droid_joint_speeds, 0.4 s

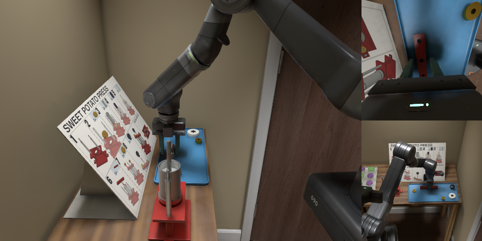R joints 34 64 68 0 48 -119, 515 -392 28, -1 0 -100, -100 9 1, 42. Torso joints 482. Base. Camera 512 359 498, -4 -90 -43, -100 5 0

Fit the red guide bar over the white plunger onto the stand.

[0.00, 0.04, -0.01, 0.00, -0.03, 0.00, 0.68, 0.000, 0.000, 0.000, 0.000]
